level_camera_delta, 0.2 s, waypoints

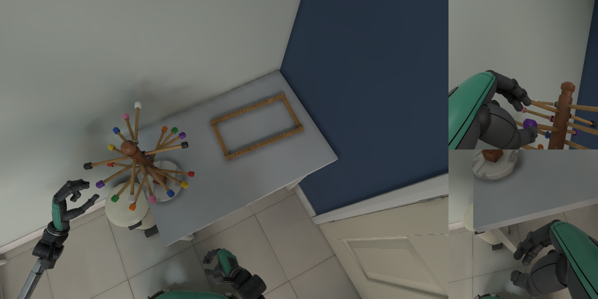R -68 994 -69, -64 72 -27, -1 34 94, 14, tips 15 32 125, 24 61 126, 6 61 125, -10 40 66, -21 39 59. L -407 771 147, 83 6 55, 35 72 -60, 30, tips 15 -24 125, 24 -69 125, 6 -69 125, -10 -40 66, -21 -39 60. Base. Camera 1079, -1 94 34, 100 1 0

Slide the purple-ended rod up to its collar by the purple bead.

R500500500t500500500i500500500m500500500r500500500l499500500 L506512513501501492499t500500500i500500500m500500500r501500500l501500500 B500500500
